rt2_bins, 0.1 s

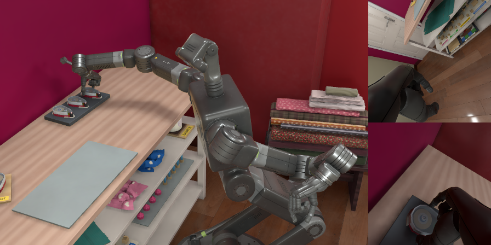R 532 -663 867, 14 -10 -98, -57 -82 0, 41, tips 16 8 124, 15 85 126, 7 44 66, -10 42 57, -22 40 53. L -121 463 921, 11 40 -91, -97 26 0, 12, tips 15 -27 124, 16 -65 126, 7 -44 74, -10 -40 66, -21 -39 59. Base. Camera 401 1533 1941, -13 -85 -51, -99 16 -1

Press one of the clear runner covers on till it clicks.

0 128 128 133 129 128 129 146 127 128 128 128 128 128 128 128 129 128 127 128 129 127 130 128 128 128 128 128 128 223 128 128 128 128 128 128 128 128 128 128 128 128 128 128 128 128 128 128
